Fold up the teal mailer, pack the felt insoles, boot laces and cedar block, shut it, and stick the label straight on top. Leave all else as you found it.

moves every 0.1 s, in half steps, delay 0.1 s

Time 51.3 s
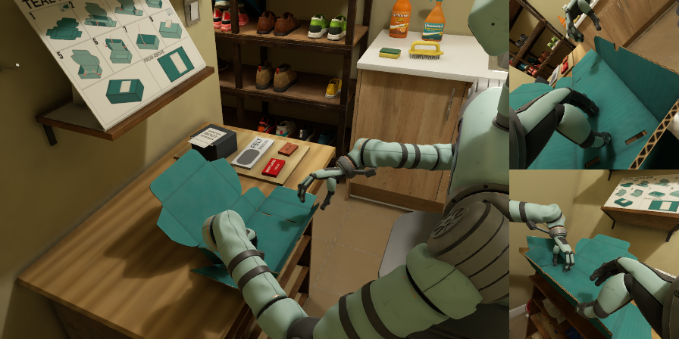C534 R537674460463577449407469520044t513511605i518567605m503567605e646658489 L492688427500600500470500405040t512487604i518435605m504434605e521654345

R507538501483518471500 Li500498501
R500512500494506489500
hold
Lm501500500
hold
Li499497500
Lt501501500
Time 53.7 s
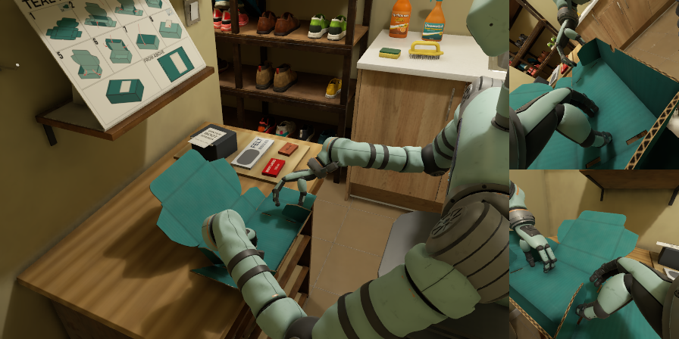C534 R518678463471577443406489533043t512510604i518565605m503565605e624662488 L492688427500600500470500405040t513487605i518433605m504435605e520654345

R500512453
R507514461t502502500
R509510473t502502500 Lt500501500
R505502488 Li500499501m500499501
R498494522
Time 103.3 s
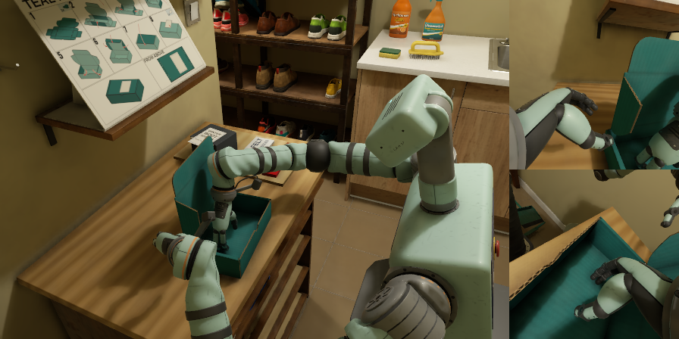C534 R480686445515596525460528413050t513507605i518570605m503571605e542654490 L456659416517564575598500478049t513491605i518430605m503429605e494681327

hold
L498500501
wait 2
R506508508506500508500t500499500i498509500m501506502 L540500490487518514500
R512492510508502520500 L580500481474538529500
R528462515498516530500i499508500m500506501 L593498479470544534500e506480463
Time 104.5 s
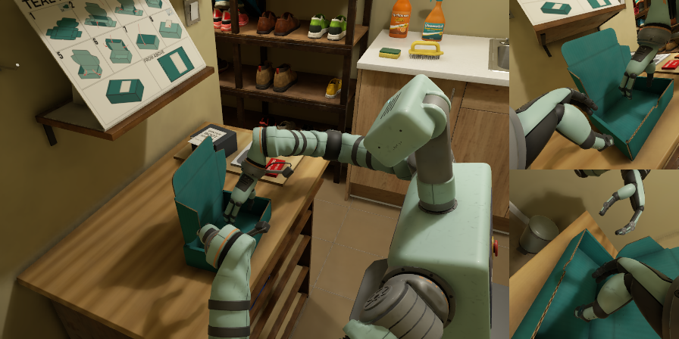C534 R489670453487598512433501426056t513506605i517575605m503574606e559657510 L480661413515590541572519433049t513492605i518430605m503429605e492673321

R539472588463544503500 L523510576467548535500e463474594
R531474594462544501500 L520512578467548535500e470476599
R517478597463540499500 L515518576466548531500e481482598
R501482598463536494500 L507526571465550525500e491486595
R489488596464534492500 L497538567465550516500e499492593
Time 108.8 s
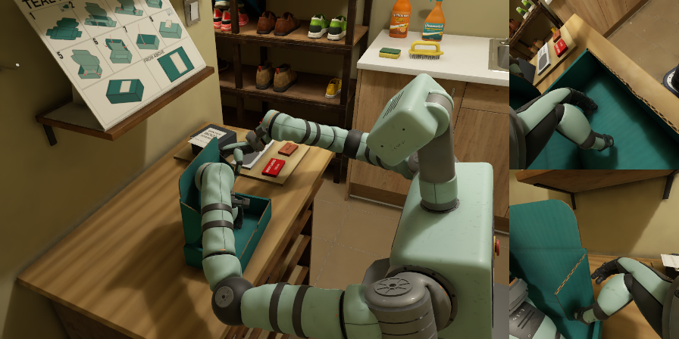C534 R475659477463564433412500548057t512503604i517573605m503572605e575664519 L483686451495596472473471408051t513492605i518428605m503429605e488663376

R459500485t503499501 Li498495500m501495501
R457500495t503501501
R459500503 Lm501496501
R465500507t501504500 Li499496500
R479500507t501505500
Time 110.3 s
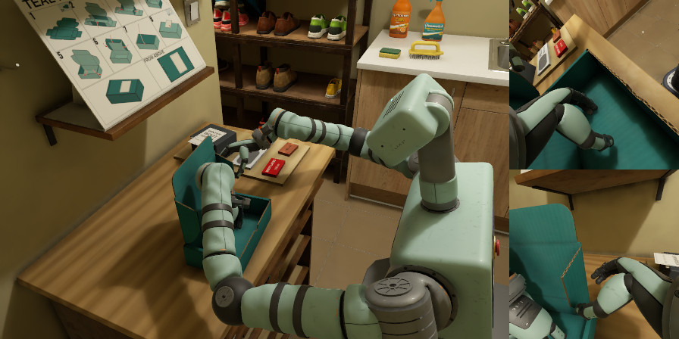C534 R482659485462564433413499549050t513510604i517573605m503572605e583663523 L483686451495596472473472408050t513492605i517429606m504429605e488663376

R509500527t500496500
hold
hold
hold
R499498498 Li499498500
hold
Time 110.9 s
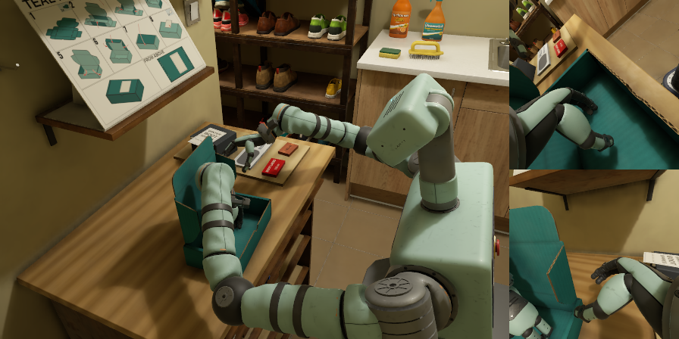C534 R484659488463564433412500548054t513506604i517573605m503572605e585664523 L483686451495596472473471408050t513492605i518429605m504429605e488663376

R497500499
hold
Lm499497501
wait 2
R511512551518498491500t500494500i500505500m500506500 L499508489499498512500t500495500i500505500m500504500
R520524604534498483500t500489500i500510500m500511500 L503492485507496521500t500490500i500510500m500505500
R524526620539498480500t500484499i500512500m500516500 L508458469523482522500t500495500m500510500
R527524617541498479500i500510499 L515420451537470519500t500496500i500505500m500505500e485510424
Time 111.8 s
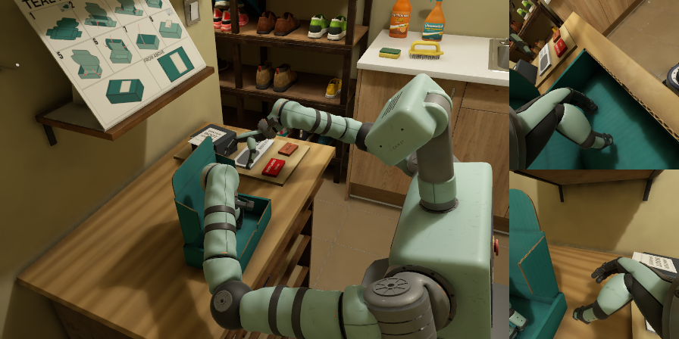C534 R486663501468574441412500548063t513502605i517578606m503577605e588660526 L483686450488596475476472407044t513488605i517432605m503432605e487664373

R529522613544500480500i500507499 L513418435539470514500t500497500i500503500m500505500
R529526613544500480500m500503500 L508434424533474508500t500492499i500505499m500501499
R526528615543500478500 L501452414527480500500t500499500i500501500m500502500
R522530617543498478500 L494468406520484494500t500494499i500504500m500503500e508514401
R521530615542498481500 L490474402516486492500t500501500i500498500m500501500e515516402
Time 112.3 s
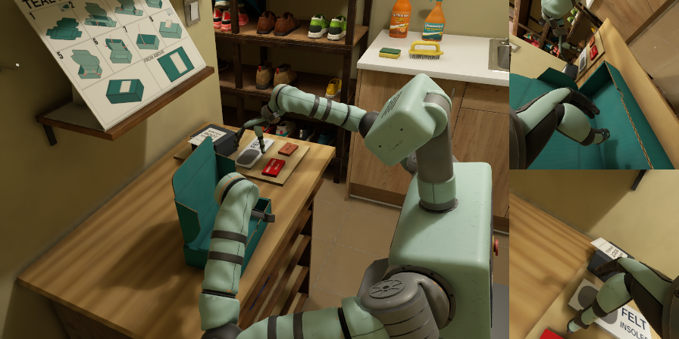C534 R494671534486596474411500546080t513490603i518589604m503590605e591653528 L484668433481598503501503400028t513481604i517441605m504438605e484666349

R523526605540500482500 L486476404515488490500e523516405
R515516564525500487500 L476482406515490490500e530518410
R506504520511500494500 L466488409515492490500e537524420
L455496413512494489500t500501500e538528435
L446500418512496489500e536526448
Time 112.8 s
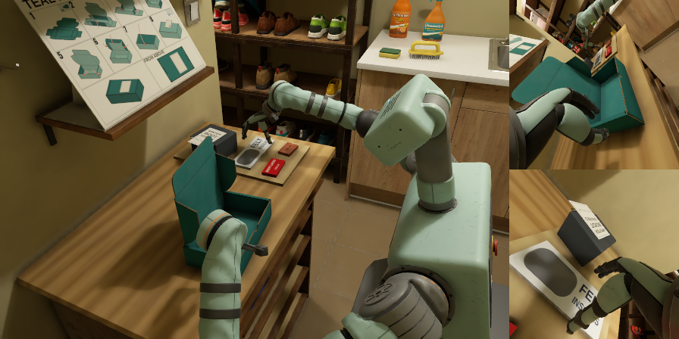C534 R499677557500600499411501545080t513490603i518589604m503590605e589651527 L478663409488598516512517402029t513481604i517439605m504439605e490671324

L442502419512498489500e532524458
L445502425511498490500e528518467
L466500452e516508483
L490498480502498499500
hold
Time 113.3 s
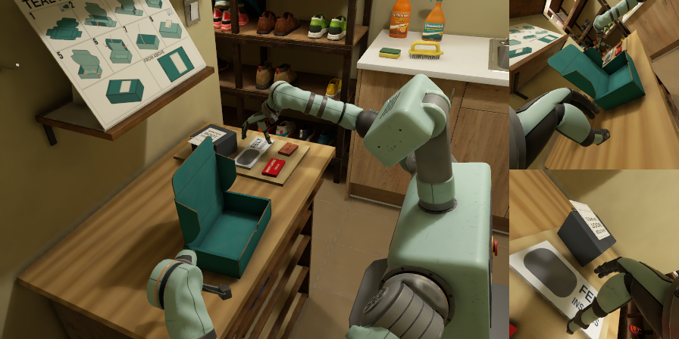C534 R499677556501600500411501545080t513490603i518589604m503590605e589651527 L464664391497597526515526405030t513482604i517439605m504439605e498676313

hold
hold
hold
R504496498 L503496496
L504496495
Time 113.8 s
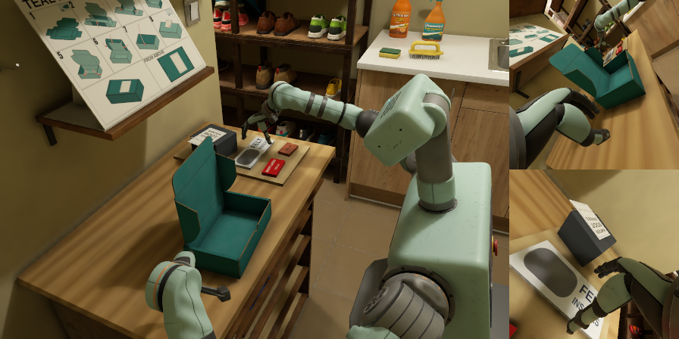C534 R499677556501600500411501545080t513490603i518589604m503590605e589651527 L464664390496597526516526405030t513482604i517439605m504439605e498676312

hold
hold
hold
R498516496
R495536494
R495540496
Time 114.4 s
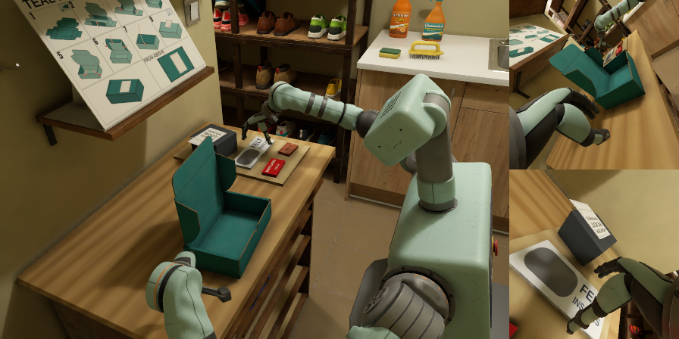C534 R499679556501600500411501545080t513490603i518589604m503590605e589652527 L464664390496597526516526405030t513482604i517439605m504439605e499676312

R499534498
R502518499
R504504498
hold
hold
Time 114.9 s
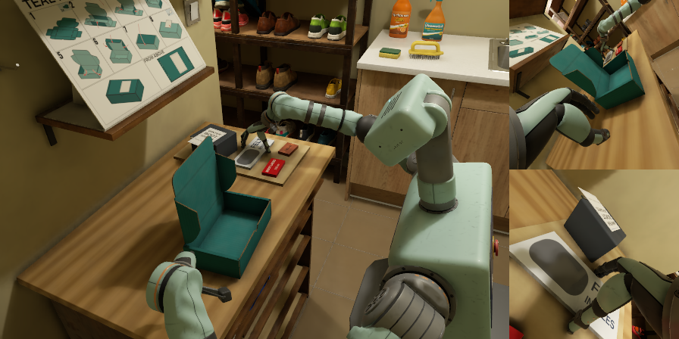C534 R498686556500600500411500545080t513490603i518589604m503591605e589656527 L465664390496597526516526405030t513482604i517439605m504439605e499676312

R502490499m500498500
R502478499
R504462498
R505456497
R505470497m500501500
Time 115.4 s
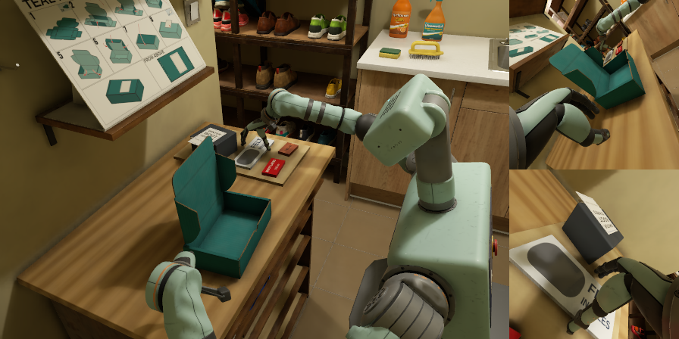C534 R498682556500600500411500545080t513489603i518589604m503589605e589654527 L464664390496597526516526405030t513482604i517439605m504439605e499676312

hold
hold
hold
R500512500
R500526500
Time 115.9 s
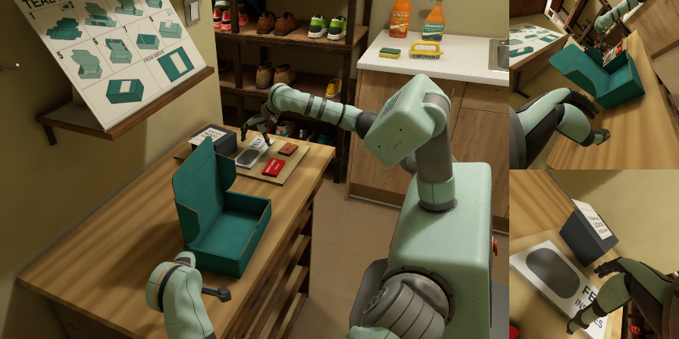C534 R498679556501600500411501545080t513489603i518589604m503590605e589652527 L464664390496597526516526405030t513482604i517439605m504439605e499676312

R502532499
R502530499
R502516499
hold
hold
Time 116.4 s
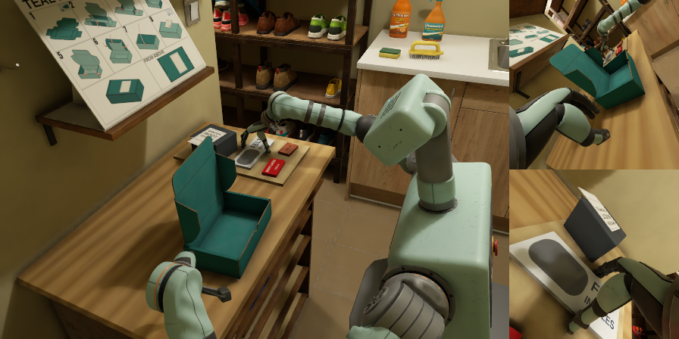C534 R498686556500600500411500545080t513489603i518589604m503590605e589656527 L464664390496597526516526405030t513482604i517439605m504439605e499676312

R502502499m500499501
Rt500502501i500493501m500496501
Rt500508501i500491501m500490500
Rt500511501i500492501m500487500
Ri500494501
Rt500503502i500497501m500500501
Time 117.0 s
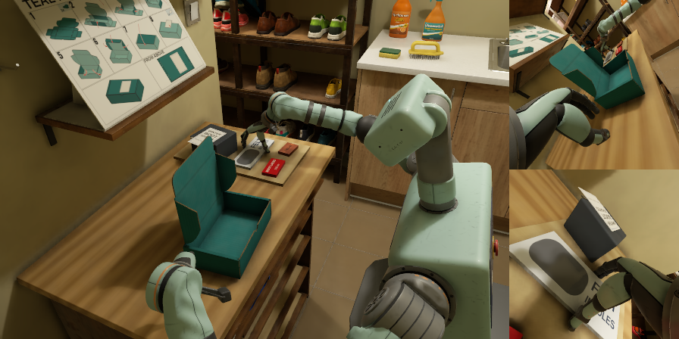C534 R498686556500600500411500545077t513494604i517581605m503586604e589656527 L464664390496597526516526405030t513482604i517439605m504439605e499676312

Rt500508503i500491501m500502501
Rt501514504i500487501m500500501
hold
Rt501515502i499487501m500497501
Rm500496501
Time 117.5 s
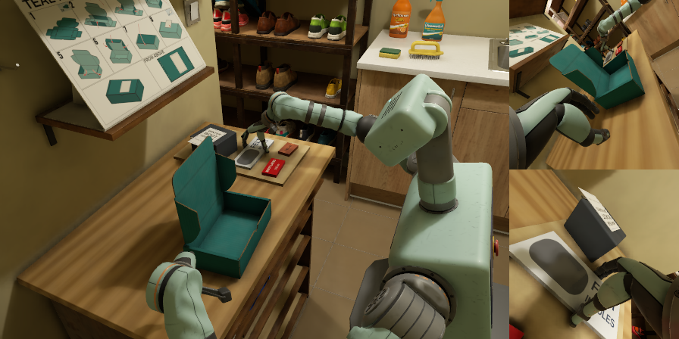C534 R498686556500600500411500545072t513497605i518580605m503583605e589656527 L464664390496597526516526405030t513482604i517439605m504439605e499676312

R502502499
R504496498i500486501
R505484497
R508458489
R512436476500498500500
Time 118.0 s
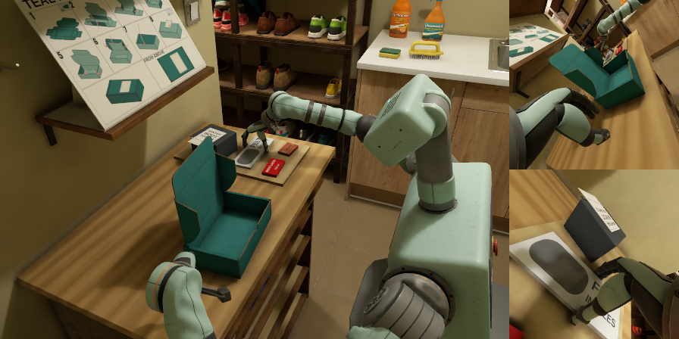C534 R498685556500600500411500545070t513498605i518580606m503581606e589655527 L464664390496597526516526405030t513482604i517439605m504439605e499676312

R525442440500496500500
R541460405500494500500
R548470385498494501500
R551474377497494499500
R550476375497492499500
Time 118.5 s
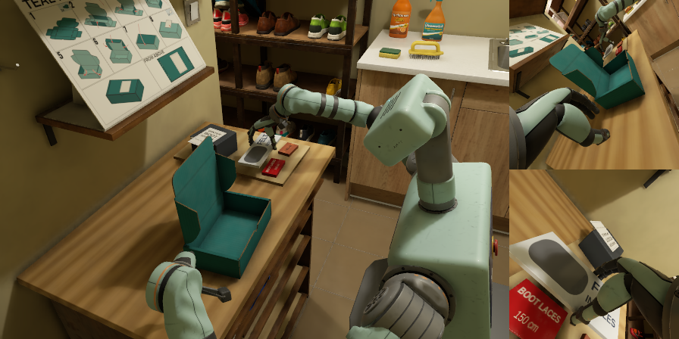C534 R507672533499600501409499541070t513498605i518579606m503581606e601647530 L464664390496597526516526405030t513482604i517439605m504439605e499676312

R549478373497492499500
R540480373499494498500
R527480373499494498500
R503486372
R480494371
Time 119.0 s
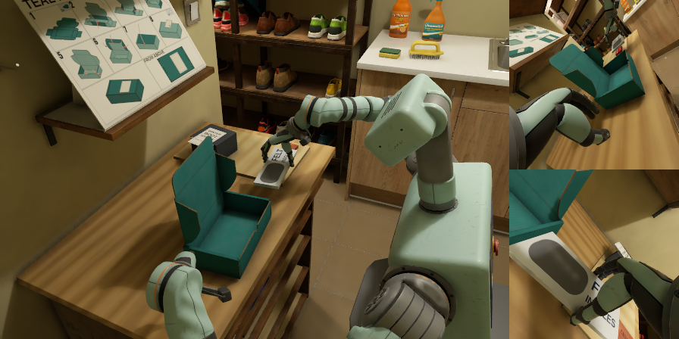C534 R516667502500600501407499536070t513498605i518579606m503581606e601641530 L464664390496597526516526405030t513482604i517439605m504439605e499676312

R464496370497498499500e378502464
R458496371e372498449
R458498371e376488436
R456498376e387484426
R448500401e409496428
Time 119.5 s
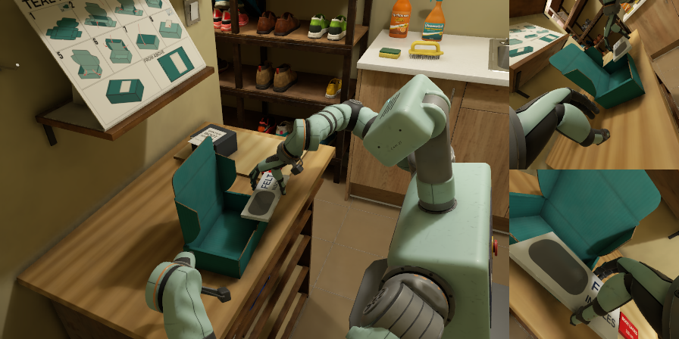C534 R506667467501600501407500535070t513498605i518579606m503581606e568639519 L464664390496597525516526405030t513482604i517439605m504439605e498676312

R438506433e431514437
R422514471e452534451
R416516499e467544463
R448510509
R484502508
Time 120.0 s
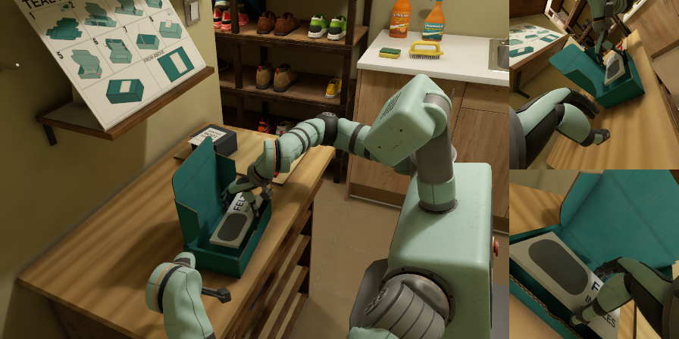C534 R486670451501600500406501535070t513498605i518579606m503581606e550642503 L464664390496597526516526405030t513482604i517439605m504439605e499676312

hold
hold
R503498501
hold
hold
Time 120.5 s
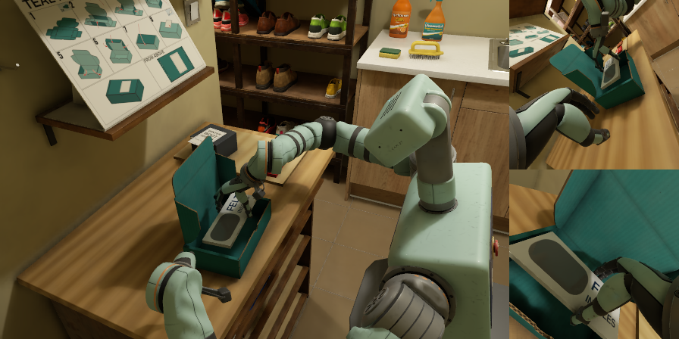C534 R484670452500600500406500535070t513498605i518579606m503581606e550643503 L464664389496597526516526405030t513482604i517439605m504439605e499676312

R504498503t502513502i498487501m501499500
hold
hold
R503496501
hold
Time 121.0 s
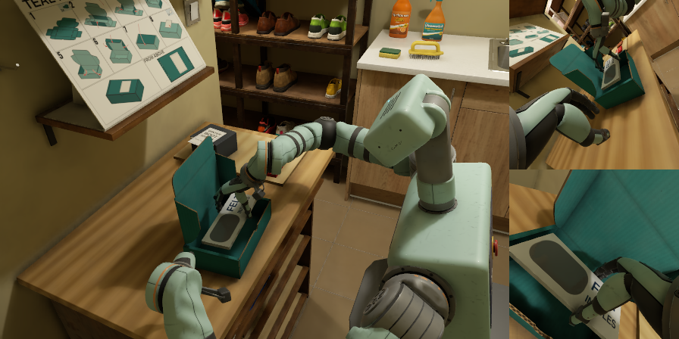C534 R484671452500600500406500535070t514497605i517579606m504581606e550643503 L464664390496597526516526405030t513482604i517439605m504439605e499676312

R503512501
R500542500
R500558500
R500558500
R501548502
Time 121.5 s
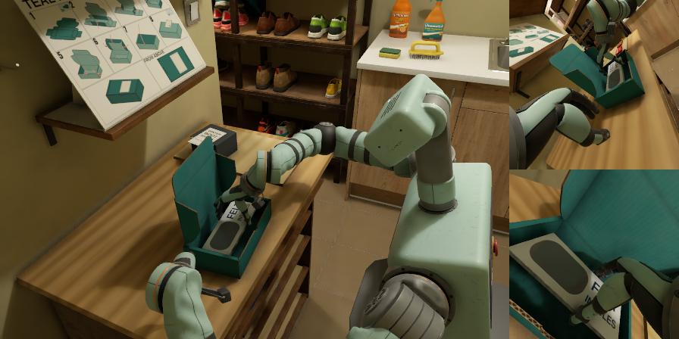C534 R483679452500600500406500535070t514497605i517579606m504581606e550649503 L464664390496597526516526405030t513482604i517439605m504439605e499676312

R503538501
R504522500
R504508500t500513502i501486501m499499500
hold
hold
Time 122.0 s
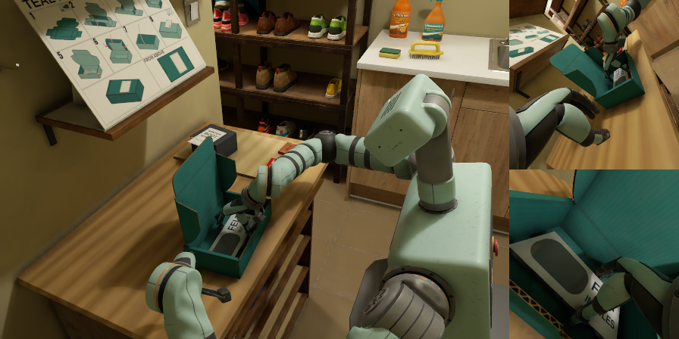C534 R483688452500600500406500535071t514497605i517579606m504582605e551655503 L464664389496597526516526405030t513482604i517439605m504439605e499676312

hold
R503498501500500500500
hold
hold
hold
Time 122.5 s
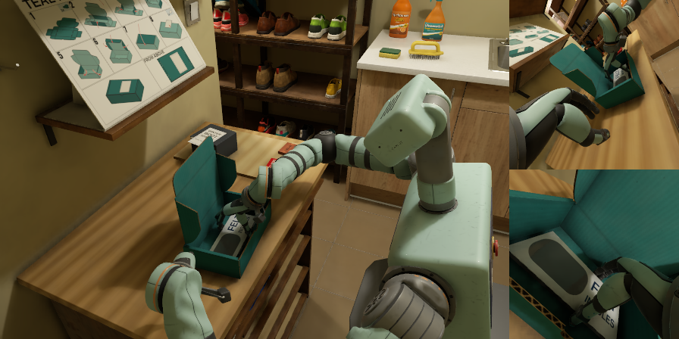C534 R483688452499600501406499535071t513497605i518579606m503581605e551655503 L464664390496597526516526405030t513482604i517439605m504439605e499676312

R503496501500500500500
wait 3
R503498501t500510501i499491500
R503498501499500498500t500503500i500497500m500499500
R503500501t500499500i500501500m500501500
Rt500499500i500501501m500502500
Rt500499500i500502501m500503500
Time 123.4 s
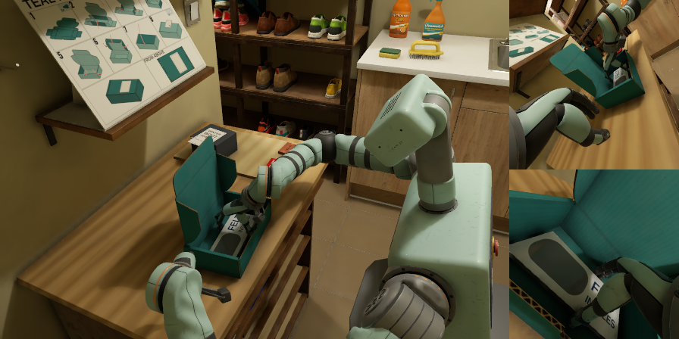C534 R483688452500600501406499535073t513495605i518581606m503581605e551655503 L464664389496597526516526405030t513482604i517439605m504439605e499676312

Rt500499500
R503500501499500498500
Rm500502501
Rt500501500i500499500m500502501
R503498501t500502501m500502501
hold
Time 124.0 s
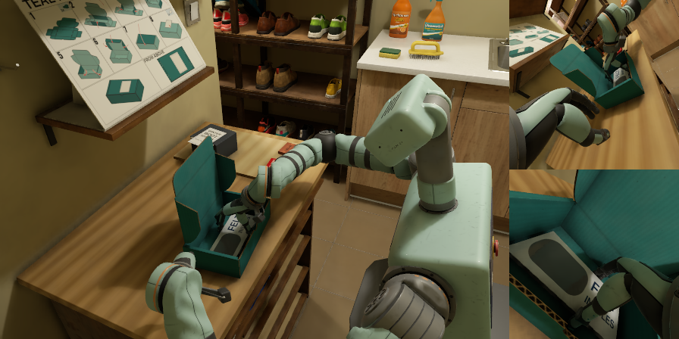C534 R483688452500600501406500535077t513494605i518582606m503584605e551655503 L464664389496597526516526405030t513482604i517439605m504439605e499676312

R503494501i500500499
R503484501m500501500
R506452503
R516424505t500501500m500499499
R531420508t500499500i500503500m500501499
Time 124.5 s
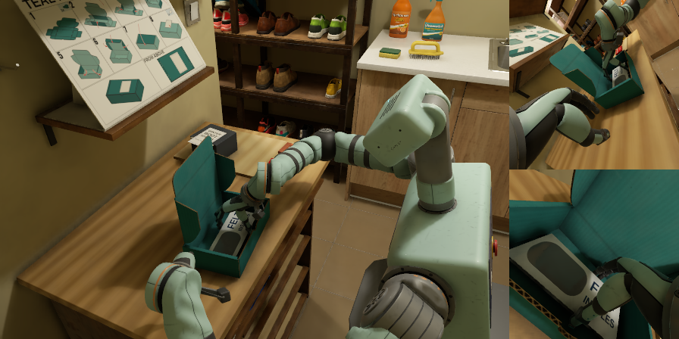C534 R483683453500600500406500535076t513495605i518582605m503585606e551652503 L464664390496597526516526405030t513482604i517439605m504439605e499676312

R551430516t500498500
R578448529t500497499i500503500m500502500
R596468547
R586484575i500501500e586494570
R565494599t500499500e599516568
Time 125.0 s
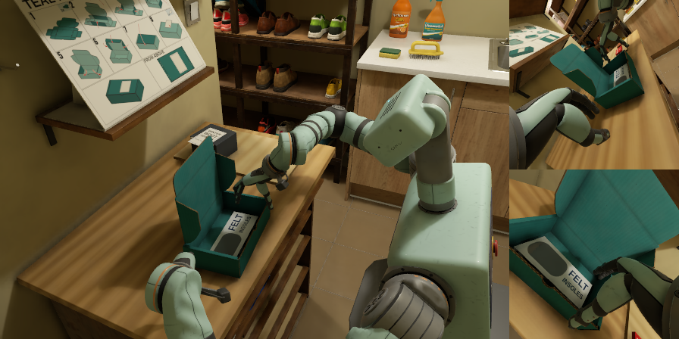C534 R500668459499600500406499535080t513494604i518586605m503587605e561638513 L464664389496597526516526405030t513482604i517439605m504439605e499676312

R544504615t500499500e602526558
R530512622499502498500e606530549
R518518626499504498500
R511522625502504499500
R506524625503504501500
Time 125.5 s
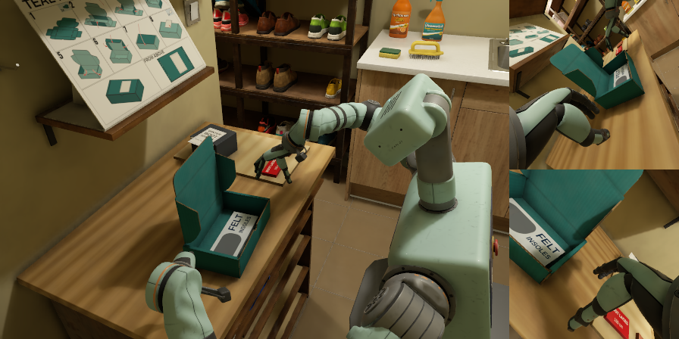C534 R511669489500600499407501536080t513492604i518586605m503587605e589644528 L464664390496597526516526405030t513482604i517439605m504439605e499676312

R505524626
R506524625502504499500
R506522612502504499500
R505512565
R503500519501502502500
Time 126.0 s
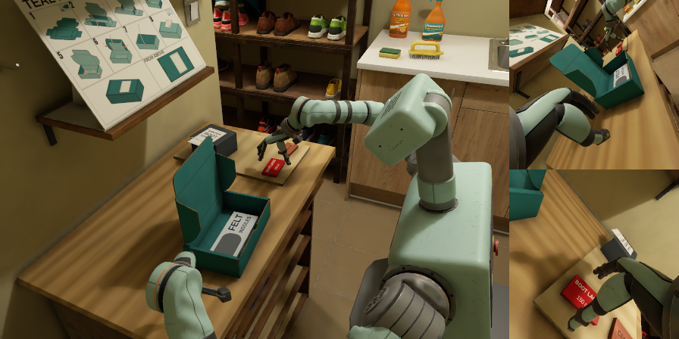C534 R513677525501600499408501539080t513492604i518586605m503587605e607647530 L464664390496597526516526405030t513482604i517439605m504439605e499676312

R502496499
hold
hold
hold
hold
R503496496
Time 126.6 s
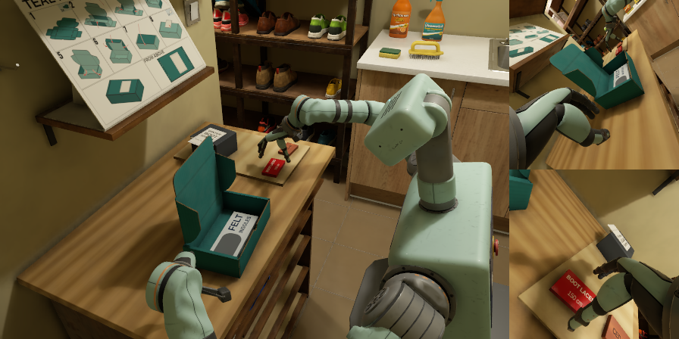C534 R513677526500600500408500540080t513492604i518586605m503587605e607647530 L464664390496597526516526405030t513482604i517439605m504439605e499676312

hold
hold
R500500500
R497518499
R497536499500498500500
